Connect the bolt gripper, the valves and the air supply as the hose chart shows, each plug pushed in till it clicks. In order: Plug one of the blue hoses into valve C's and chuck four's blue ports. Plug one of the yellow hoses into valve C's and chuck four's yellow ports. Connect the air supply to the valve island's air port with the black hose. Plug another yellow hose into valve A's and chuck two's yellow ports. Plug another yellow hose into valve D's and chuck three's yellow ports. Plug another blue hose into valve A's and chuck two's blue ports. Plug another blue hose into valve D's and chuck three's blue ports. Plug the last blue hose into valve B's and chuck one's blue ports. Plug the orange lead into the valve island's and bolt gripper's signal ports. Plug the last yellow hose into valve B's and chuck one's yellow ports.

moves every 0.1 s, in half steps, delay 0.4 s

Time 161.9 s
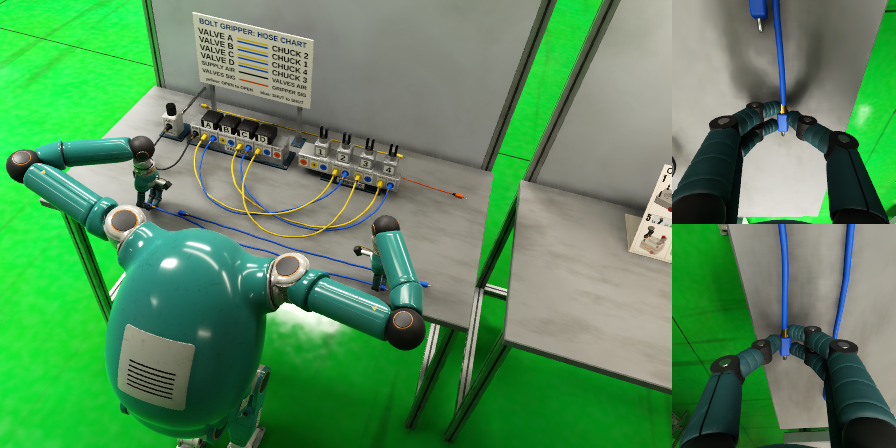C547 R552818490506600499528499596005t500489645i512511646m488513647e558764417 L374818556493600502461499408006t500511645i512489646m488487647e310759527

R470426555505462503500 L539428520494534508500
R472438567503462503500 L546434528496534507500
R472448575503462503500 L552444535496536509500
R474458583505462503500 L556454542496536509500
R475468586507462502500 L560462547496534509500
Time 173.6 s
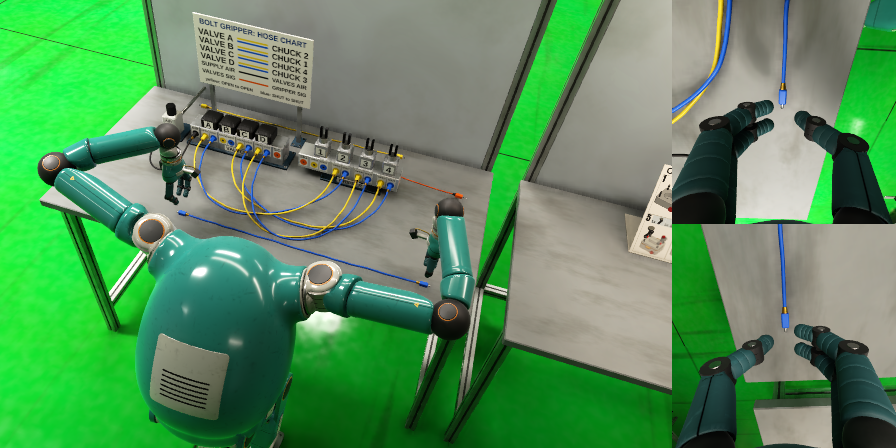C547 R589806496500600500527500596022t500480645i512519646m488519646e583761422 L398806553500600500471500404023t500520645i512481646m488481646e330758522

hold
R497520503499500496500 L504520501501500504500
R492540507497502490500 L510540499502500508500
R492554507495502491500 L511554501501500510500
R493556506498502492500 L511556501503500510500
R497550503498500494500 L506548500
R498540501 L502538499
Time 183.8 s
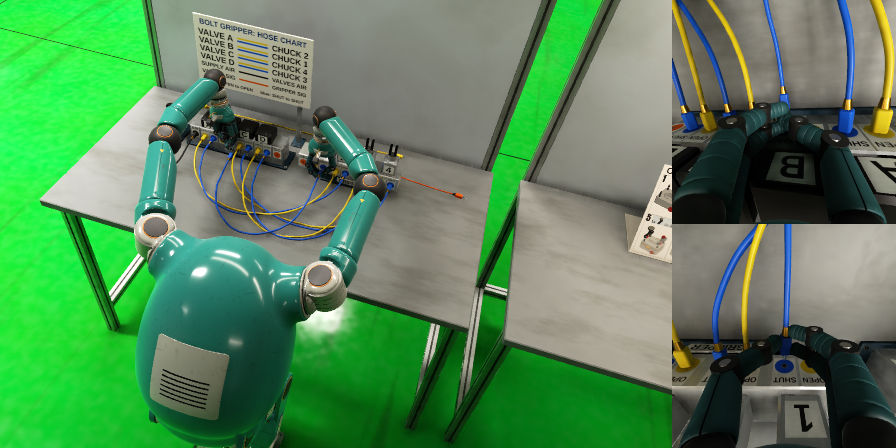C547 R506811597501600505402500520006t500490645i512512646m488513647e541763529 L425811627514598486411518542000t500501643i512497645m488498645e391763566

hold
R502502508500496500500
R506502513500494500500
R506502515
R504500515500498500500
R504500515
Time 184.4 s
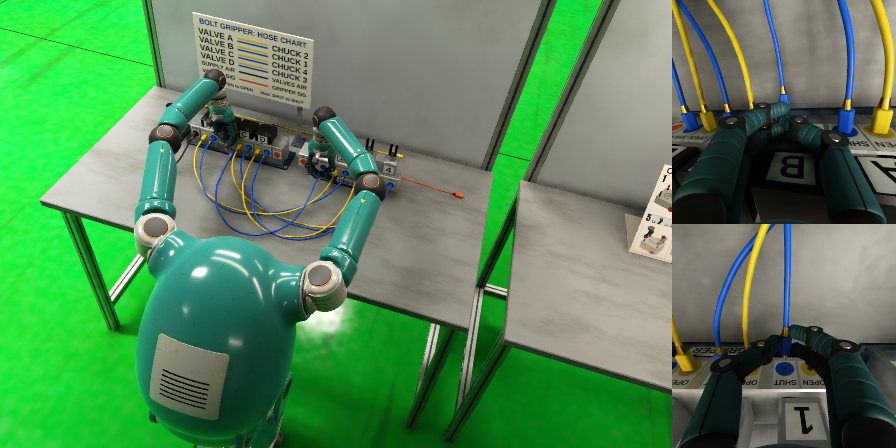C547 R506811596501600505402500521006t500490645i512512646m488513647e542763528 L425811627514598486411518542000t500501643i512497645m488498645e391763566

R504500513
R504500513502500499500
R504500513
R507502517504500499500
R508502519
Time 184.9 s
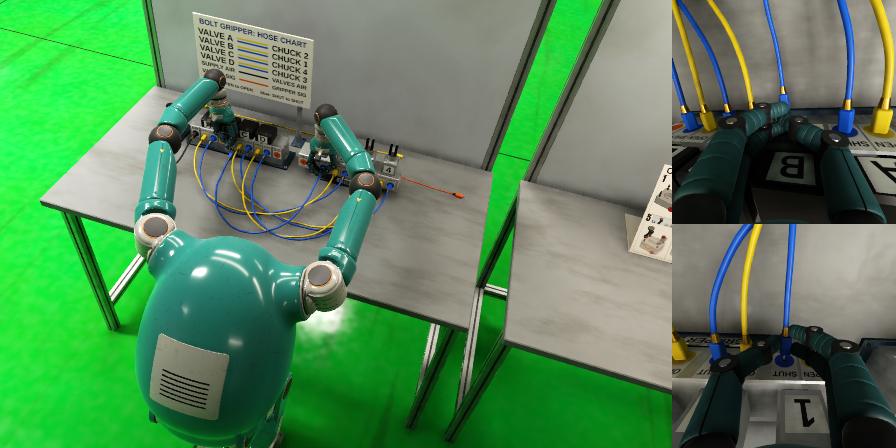C547 R507811600501600504402500518006t500490645i512512646m488513647e538764530 L425811627514598486411518542000t500501643i512497645m488498645e391763566

R508502521504500499500
R509502522506502498500
R507504517508502498500
R506504515512500497500 Lt500490494i500508496m500510495
R509504516506496498500 Li500509496
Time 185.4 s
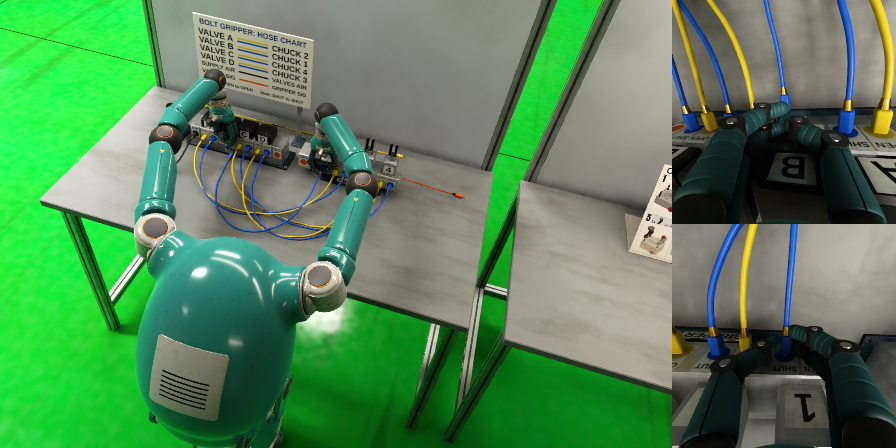C547 R508811602501600505401500517006t500490645i512512646m488513647e536764531 L425810627514598485411519542000t500501643i512497645m488498645e391763566

R509502516496492501500 Lt500487493i500510495m500512494
R508502519492500502500 Lt500485491i500512494m500513493
R505500517494510502500 Lt500484491m500514493
R505502517502514499500
R503502516510514497500 Lt500485491
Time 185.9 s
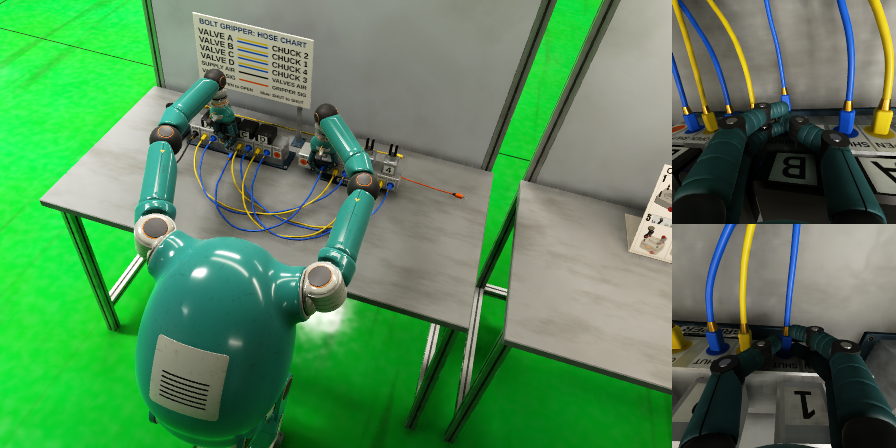C547 R508811603502600508401501515006t500490645i512513646m488513647e537764530 L425810627513598485411518542000t500502643i512497645m488498645e392763566

R504502515510504499500 Lt500490494i500508496m500510495
R506502515506494500500 Lt500497498i500503499m500504498
R505502509502494499500 Lt500503501i500498501m500499500
R502502501500500500500
R501502498499502502500
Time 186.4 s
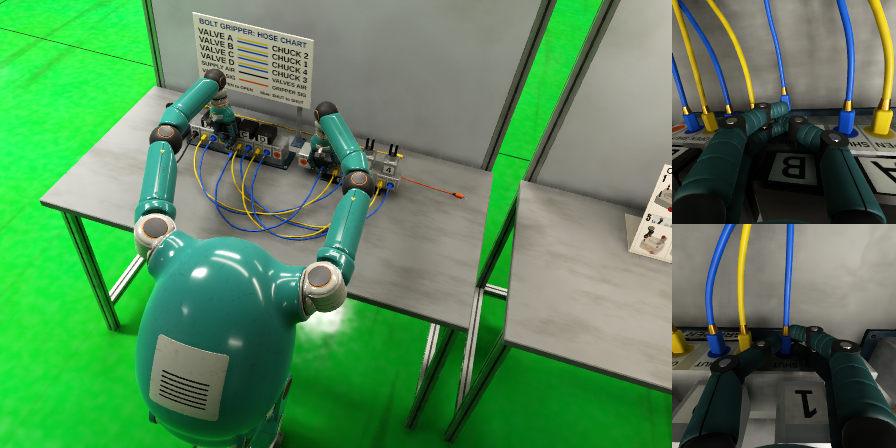C547 R508811603502600505402501521006t500490645i512512646m488513647e533764531 L425810627513598485411518542000t500501643i512497645m488498645e392763566

R499500496497500503500e501494498 Lt500494497i500504498m500506498
Rt500517492i500487495m500485494 Lt500487493i500510495m500512495
Rt500514493i500489496m500487495 Lt500483490i500514493m500515492
Rt500516492i500487495m500485494
Rt500519491i500485494m500483493 Lm500514493
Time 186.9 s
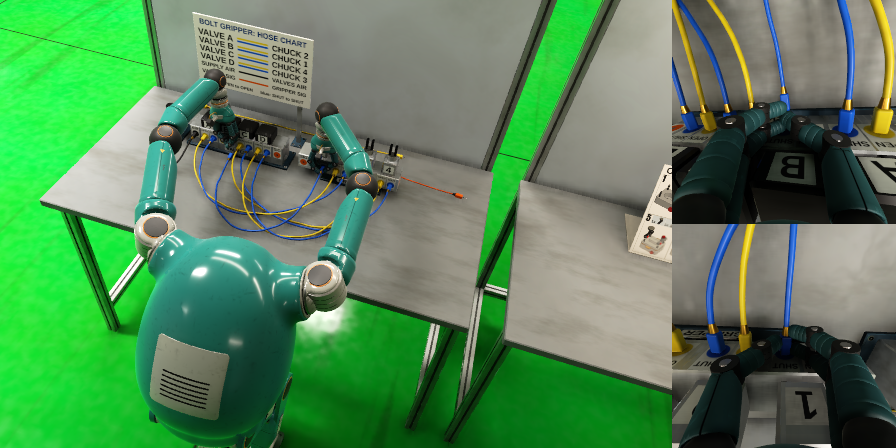C547 R508811602501600505402500517006t500490645i512512646m488513647e536764531 L425811627513598485411518542000t500503644i512495646m488496646e391763566

Rt500519489m500483492
hold
Rt500519490
hold
Lt500486492
R499500498t500512494i500490496m500488495 L499502498t500493496i500506497m500507496
R500500500t500500499i500499499m500498498 Lt500506500i500495500m500495499
R500498500t500491501i500506501m500505500 L499502496t500515503i500488502m500487501
R499494498t500490501i500507501m500506500 L498500494t500516503i500488502m500487501
R499478490500504500500t500490501i500507500m500506500 L497494488498498501500t500515503
R497462476500508500500t500496500i500503500m500503500 L496490480501496502500t500506501
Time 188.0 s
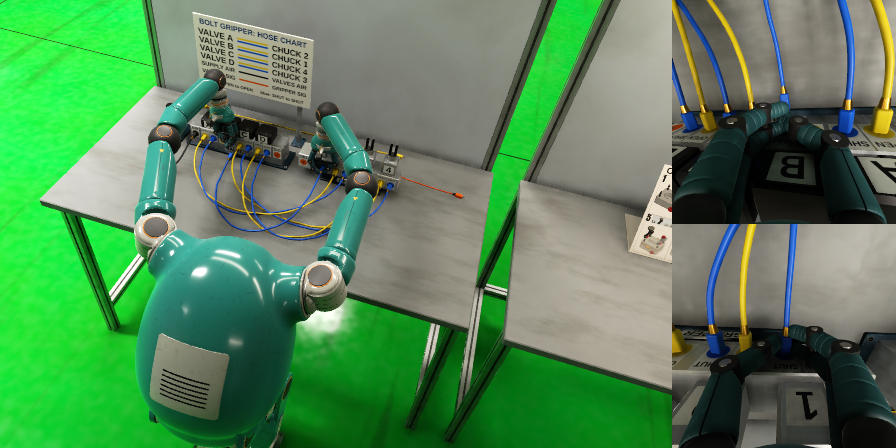C547 R508811602500600504402500517006t500490645i512512646m488513647e535764531 L425811627513598486411518542000t500501643i512497645m488498645e390763566

R500452458498512501500m500501500 L496486472501492502500t500501500
R506448442498518501500t500501500m500499500 L494484466501488504500t500498500
R519448430498522501500 L495484462501486504500
R529452421498522501500e570466453 L496484457503488503500
R536458415498522501500 L495484456503488503500
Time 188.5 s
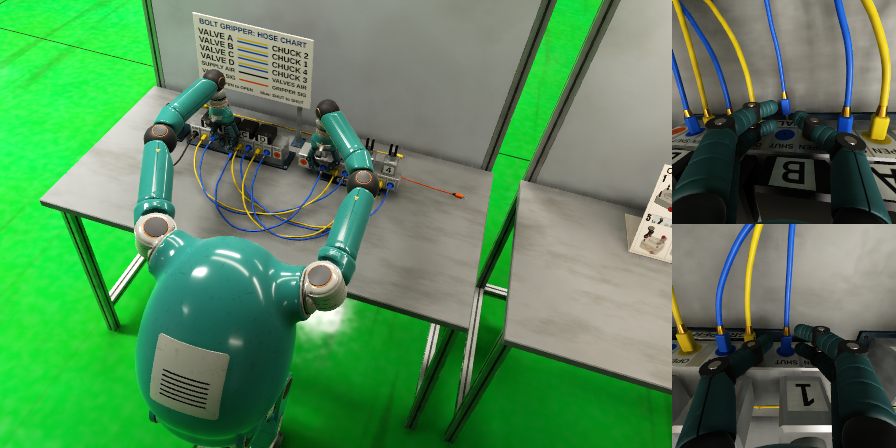C547 R508807600501600504402500520024t500479646i512520647m488520647e537761530 L424810625513598485410518541017t500519646i512485647m488485646e386762565

R539462414498522501500 L495484456501486504500
R544468416496522501500 L498486457501486504500
R547470418496522501500 L500486456501486504500e469480480
R548474415496522501500 L497488455501486504500
R550476415496522501500 L497490455501486504500
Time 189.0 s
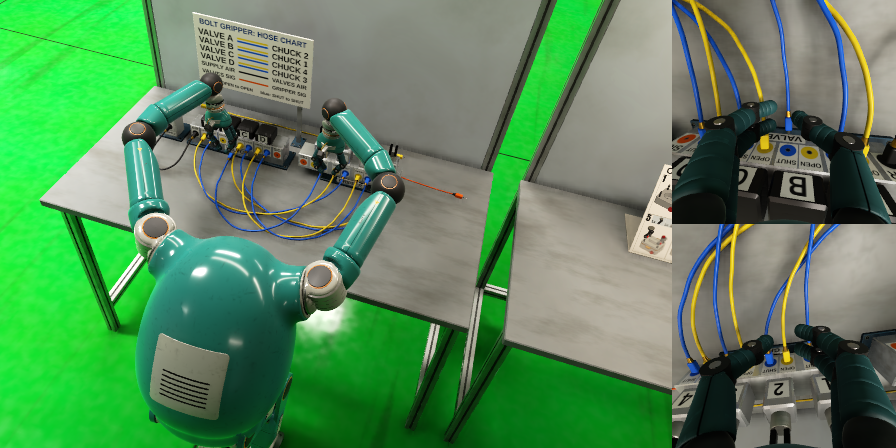C547 R514794581501600504408500538023t500480646i512520647m488519647e554753519 L423806614511599490406513531016t500517646i512484647m488484646e373758560

R553478416496522501500 L497490455501488504500
R553478418498522501500 L499490454501488504500
R553482418498522501500e543494419 L499494454501486504500
R555484417496522501500e539496414 L497496455501486504500
R555488417496522501500 L497496455501486504500
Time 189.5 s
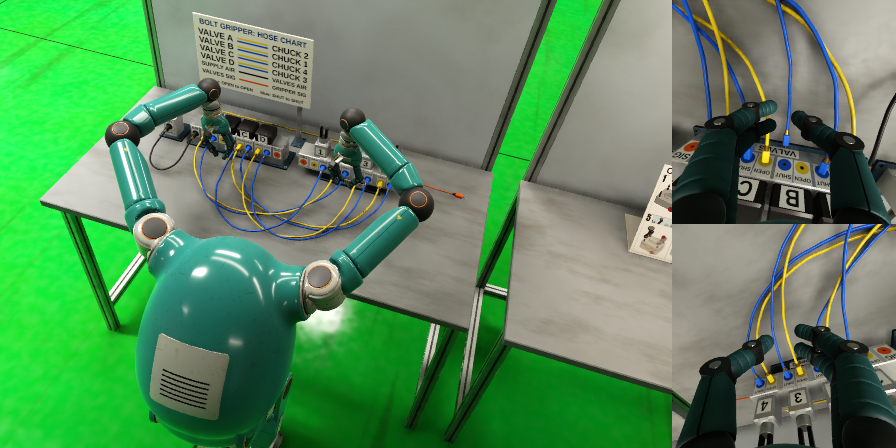C547 R527786559501600502417499556022t500480646i512520647m488519647e571751502 L422802602508599493402509518016t500517646i512484647m488484646e364754555

R555492417498522501500 L497498455501486504500
R557496417498522501500 L497502455501486504500
R556502419498522501500 L497506455501488504500
R550512429498522501500 L496508459501488504500
R541522442496522501500 L494510466501488504500
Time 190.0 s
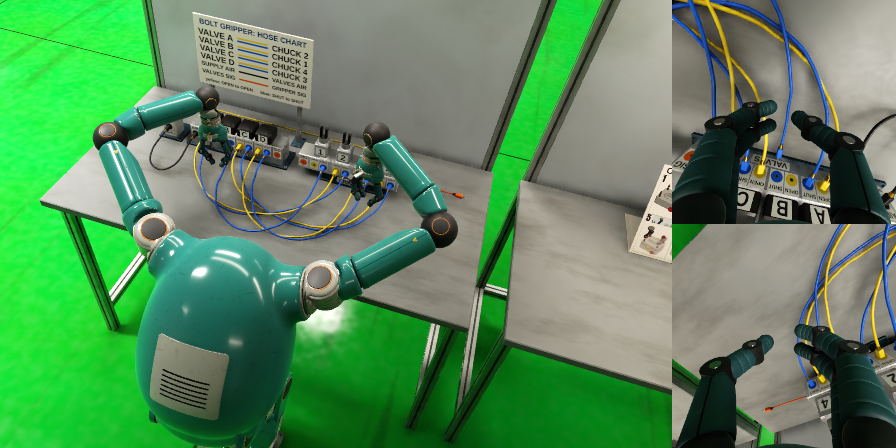C547 R543781534500600501432500574022t500480646i512520647m488519647e585751475 L422800589504600496400505504016t500517646i512484647m488484646e357752550

R527528463498518501500 L495510476501490504500
R513528482498512501500 L496510485501492502500e496492493
R507518494 Le496494495
L499502498
hold
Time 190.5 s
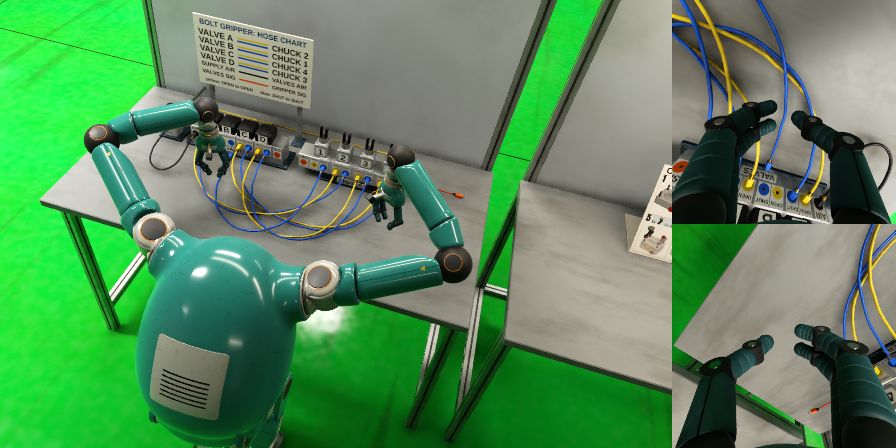C547 R556784516499600500449500586022t500480646i512520647m488519647e589755454 L421802579501600499400501493016t500517646i512484647m488484646e353752547

hold
hold
hold
L505500488501496502500
L513500473499490502500
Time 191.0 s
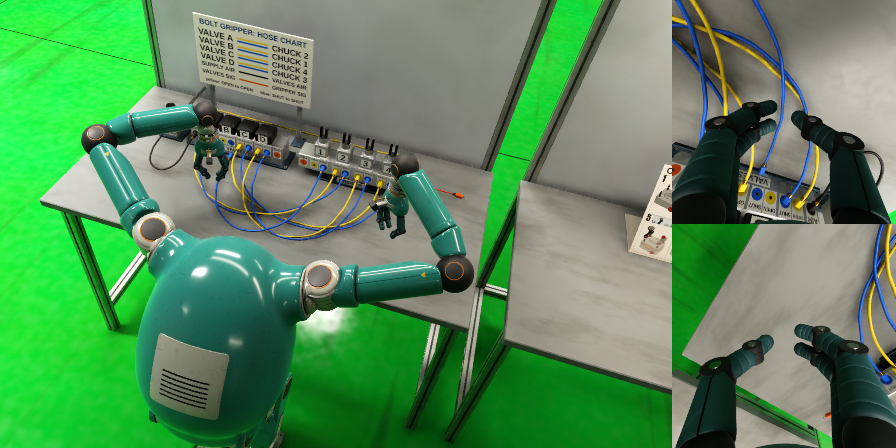C547 R558787514499600499452500588022t500480646i512520647m488519647e589756452 L420803577501600499400500490016t500517646i512484647m488484646e352751546

L519500459499478504500
L523502452497470505500
L526504445497466505500
L527506442497464505500
L528510440497464505500
L527516442496464507500
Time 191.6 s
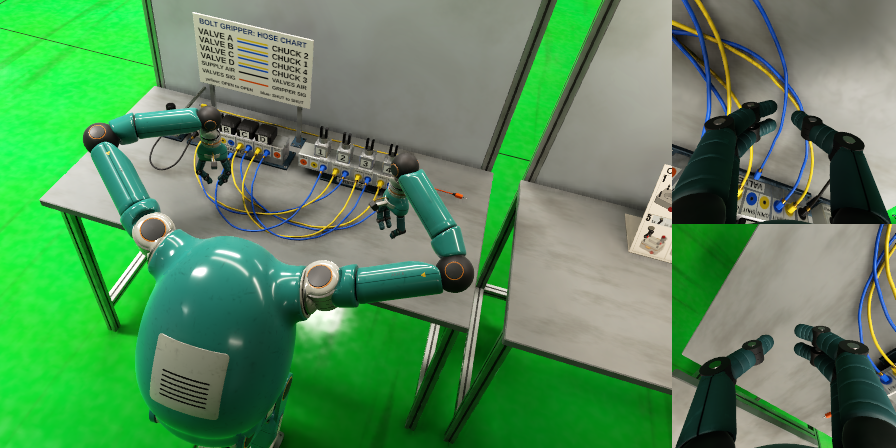C547 R558787514499600499452500588022t500480646i512520647m488519647e589756452 L423803571498600499402498479016t500517646i512484647m488484646e354750547

L526524445496464507500e528484511
L523530450497466505500
R500500500 L518538461497472503500
L512546476497480503500
L505546490
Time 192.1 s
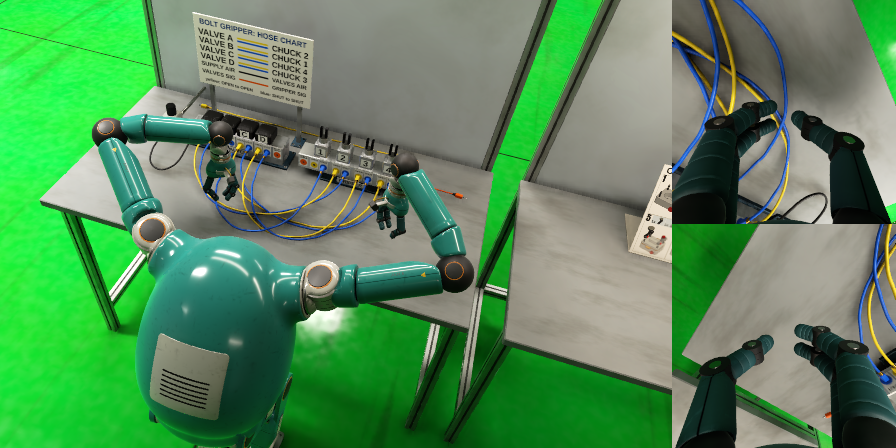C547 R558787514499600499452500588022t500480646i512520647m488519647e589756452 L431806555493600495415492449016t500517646i512484647m488484646e359747549

L501542498500498500500
L498534501
L500526500
L500516500
L499508498
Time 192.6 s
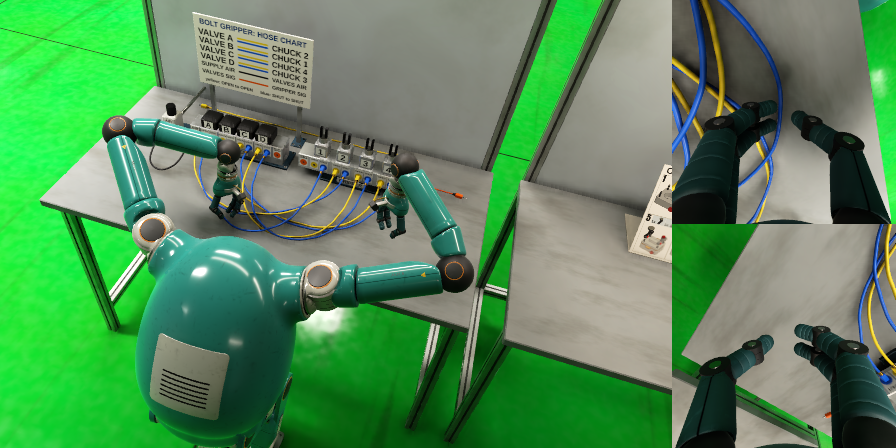C547 R558787514499600499452500588022t500480646i512520647m488519647e589756452 L434817548492599493426489434016t500517646i512484647m488484646e365747553

L491502484498506501500
L481500470499512502500
L477500463499516504500
L478500461497518505500e494490493
L478500461495518506500
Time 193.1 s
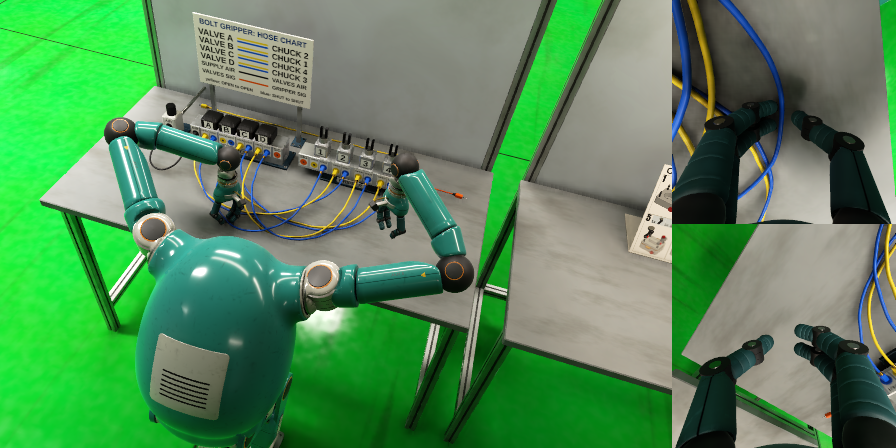C547 R558787514499600499452500588022t500480646i512520647m488519647e589756452 L434822548492599493425489434016t500517646i512485647m488484646e365750554

L479500464497516503500
L484500473499510502500
L489500484499506502500
L492500488499506502500
L497502484497508503500e512468492
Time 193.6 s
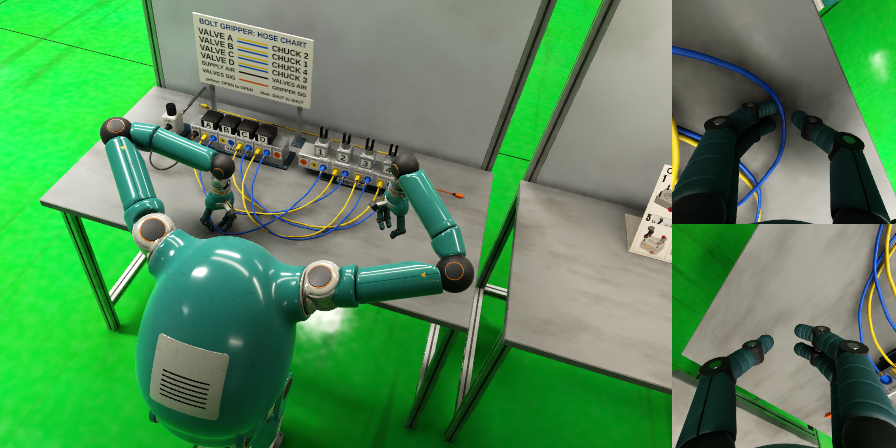C547 R558787514499600499452500588022t500480646i512520647m488519647e589756452 L428822538487599492417485447016t500517646i512484647m488484646e363749553

L501504481495510504500i500500499e530422475
L496502485e532396453
L490498495502500499500e521408444
Lm500499501e508448464
L496500501
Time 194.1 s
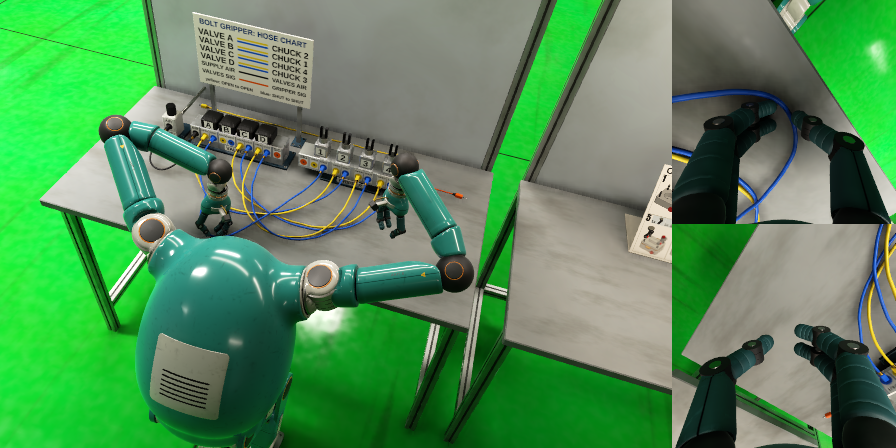C547 R558787515499600499452500588022t500480646i512520647m488519647e589756452 L426822533485598491413482453016t500517646i512484646m488484646e364746551

Li500502500
hold
Li500503500
hold
hold
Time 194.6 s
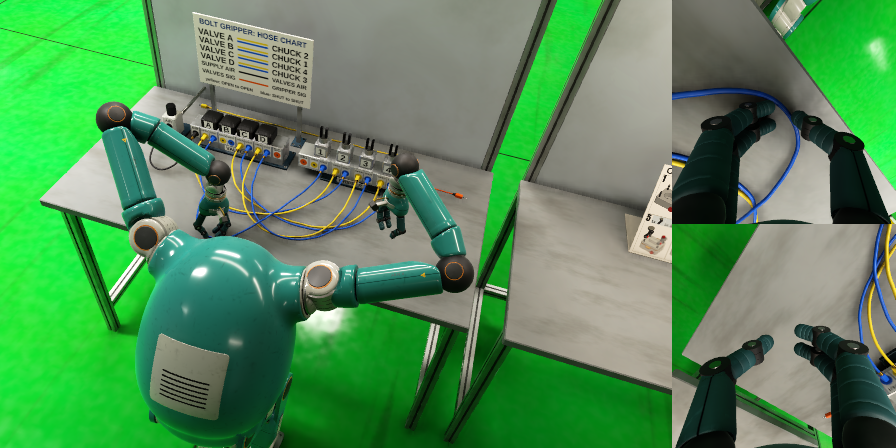C547 R558787514499600499452500588022t500480646i512520647m488519647e589756452 L425822532484598492413482454017t500517646i512482646m488484647e369728542

hold
L499480502500502500500t500503500i500499500m500497500
L498458509499506498500i500498500
L498442523501512496500e455526494
L497436538501518496500i500498500e452536499
L494438558501520496500e460542505
L492442573501522496500e470544511
L491450584501522496500e479542514
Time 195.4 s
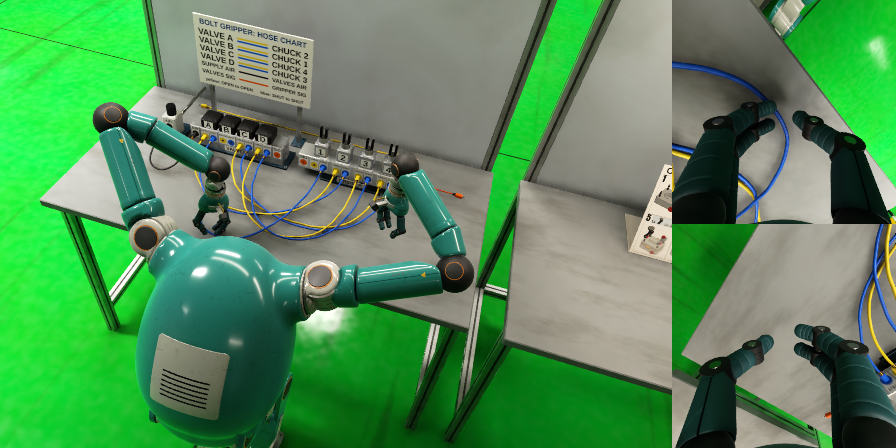C547 R558787514499600499452500588022t500480646i512520647m488519647e589756452 L425818532485598492412483456019t500519646i512483647m488482647e366729541

L491460590501520496500e489540518
L492470594503520495500e495534518
L492476594503522495500
L491482596503522495500
L491488596503520495500
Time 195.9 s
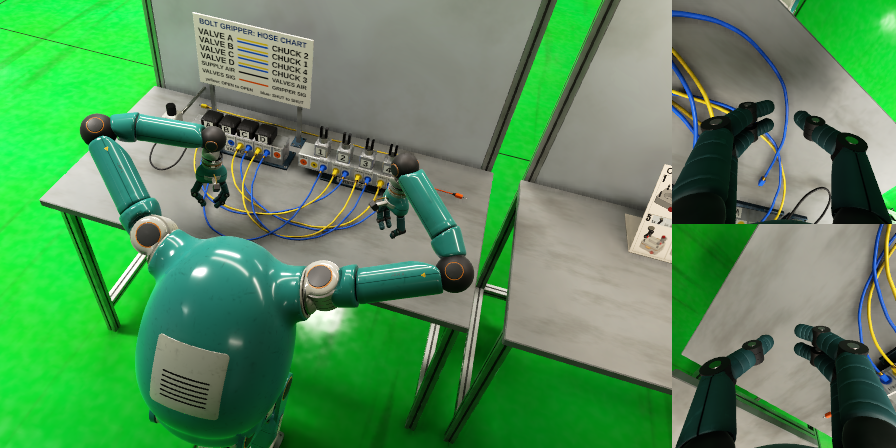C547 R558787514499600499452500588022t500480646i512520647m488519647e589756452 L423802549489599495405488473022t500520646i512481647m488481647e355740542

L491494598503520495500
L491500598503522495500e520506517
L491510596503522495500e522508519
L491520592503520495500e522510519
L494532579503520495500
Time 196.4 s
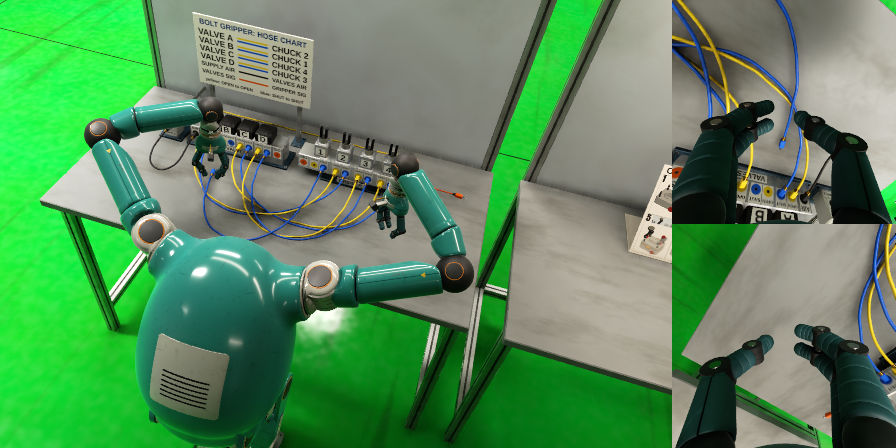C547 R558787514499600499452500588022t500480646i512520647m488519647e589756452 L420796574493600497401493491022t500520646i512481647m488481647e356746546

L496538564505520494500
L497538538503516495500
L499532519503512497500
L500518506
L500506500
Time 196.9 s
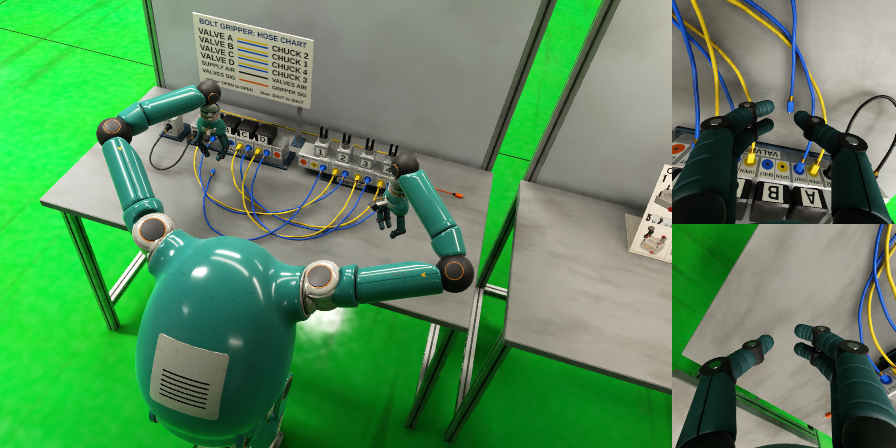C547 R558787514499600499452500588022t500480646i512520647m488519647e589756452 L417800600498600499401498512022t500520646i512481647m488481647e363750553

hold
hold
hold
L497508511500496506500
L492518523502494514500
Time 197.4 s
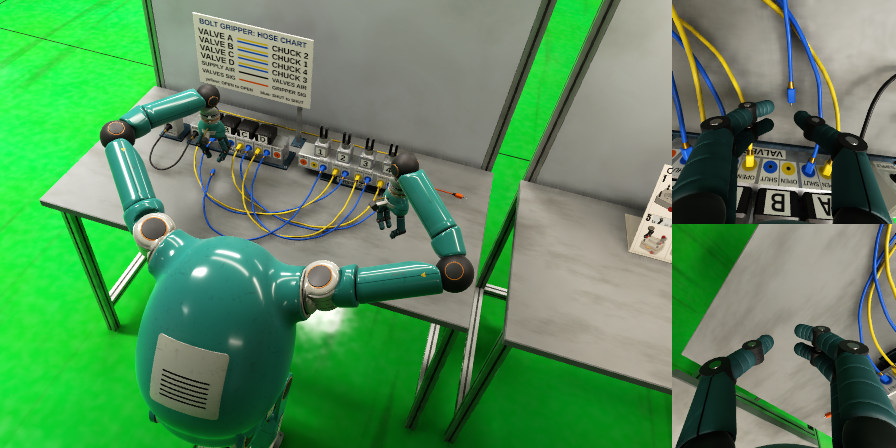C547 R558787514499600499452500588022t500480646i512520647m488519647e589756452 L417806604500600500402500519022t500520646i512481647m488481647e362752553

L492522529502494520500
L492524529502492520500
L489534534505490524500
L486546539506490527500
L491546528504492520500
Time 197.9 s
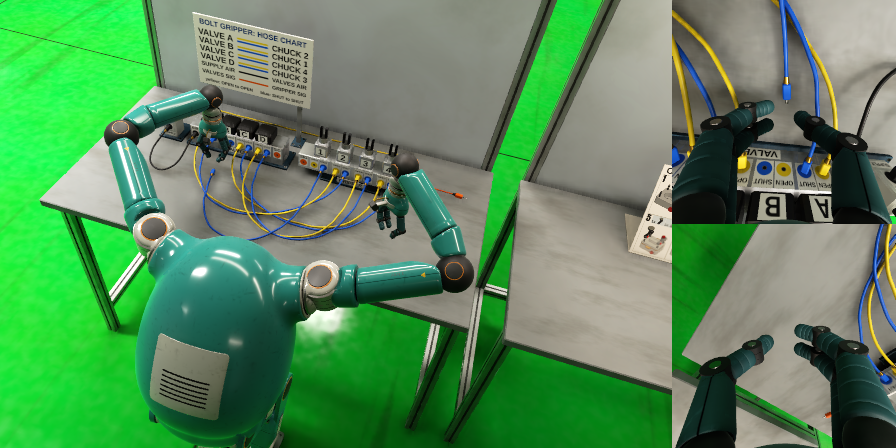C547 R558787514499600499452500588022t500480646i512520647m488519647e589756452 L416808607493600501402493517022t500520646i512481647m488481647e365753555

L498536509e515508508
L498524501
L500514500
L500508500
Lt500501500
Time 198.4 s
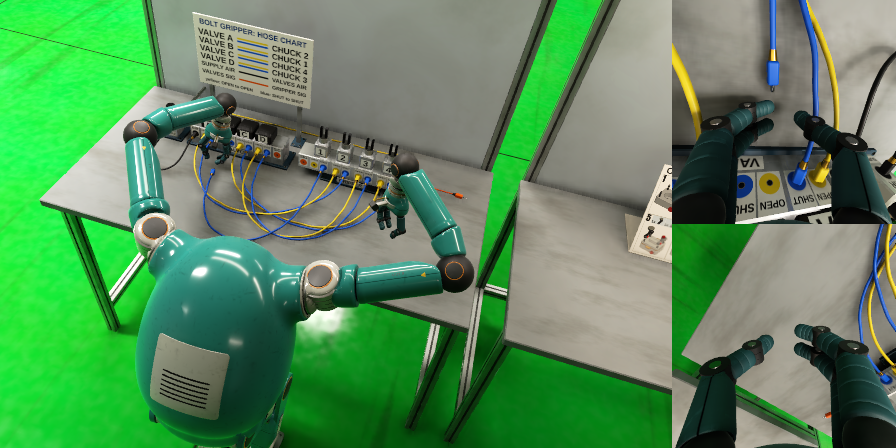C547 R558787515499600499452500588022t500480646i512520647m488519647e589756452 L413818615474597502404474508022t500520646i512481647m488481647e375756561

L504502499
L510500497
L515500494
L515500487
L508500471
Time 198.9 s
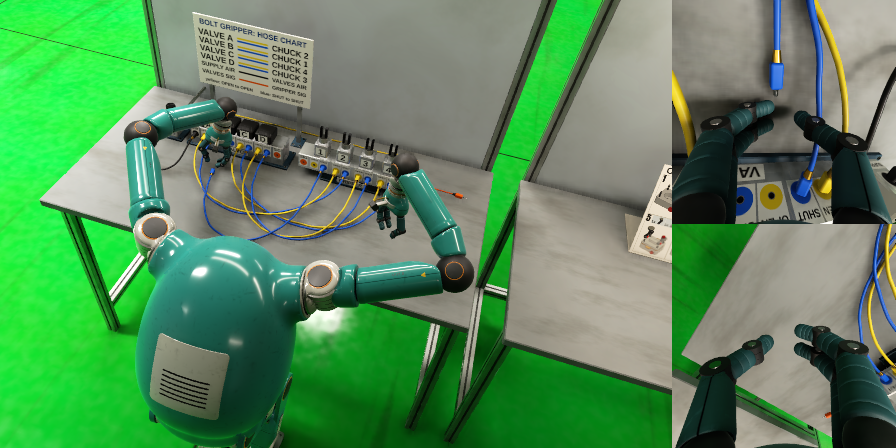C547 R558787514499600499452500588022t500480646i512520647m488519647e589756452 L413821615474597502404474509022t500520646i512481647m488481647e376757561

L500500456499500498500
L493500454499500490500
L492502457497502482500
L490504467497500476500
L490506480498500471500
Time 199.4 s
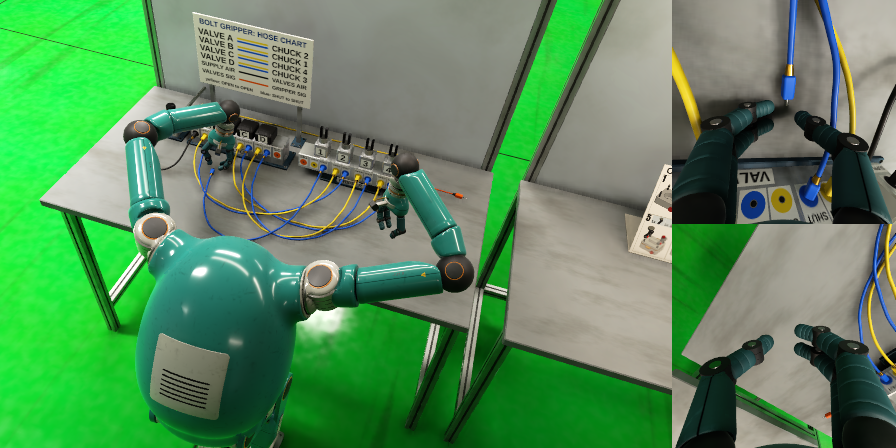C547 R558787514499600499452500588022t500480646i512520647m488519647e589756452 L416821611474597502404474508022t500521646i512481647m488481647e375756561

L493504490505500474500e448502471
L494504495510500478500e457498473
hold
hold
Lt500499500
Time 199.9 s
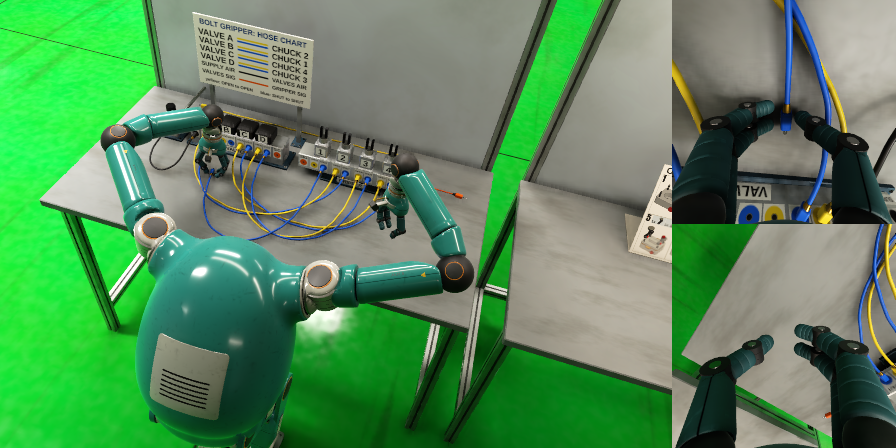C547 R558787514499600499452500588022t500480646i512520647m488519647e589756452 L414822602494600502401493509023t500521646i512481647m488481647e361757555

L500500500
Lt500496500i500504500m500505500
Lt500495500i500505500
L500502500t500495500i500505500m500506500
Lt500495500i500505500m500506500
Lt500495500i500505500m500506500
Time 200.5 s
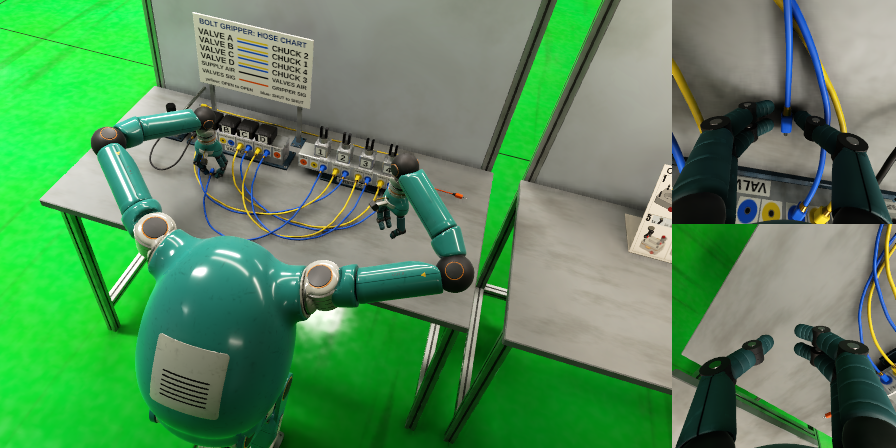C547 R558787514499600499452500588022t500480646i512520647m488519647e589756452 L414822602500600506400500509022t500520646i512481647m488481647e356757551

Lt500499500i500505500m500501500
Lt500500499i500505500m500500499
Lt500494498i500504499m500506498
Lt500485494i500509496m500513495
Lt500478490i500514493m500518493
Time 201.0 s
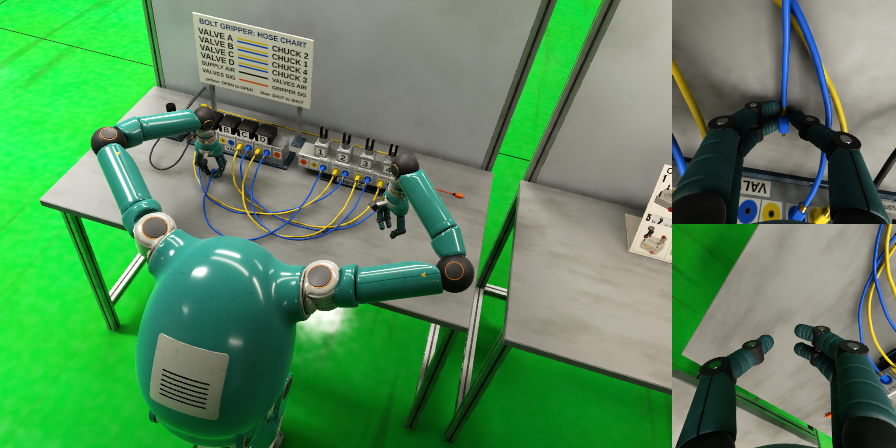C547 R558787514499600499452500588022t500480646i512520647m488519647e589756452 L414822602500600506400500509009t500514646i512488647m488487648e356757551

Lt500477489i500516492m500518492
L500502500502502499500m500518492
hold
L498502501500500500500
L500498500
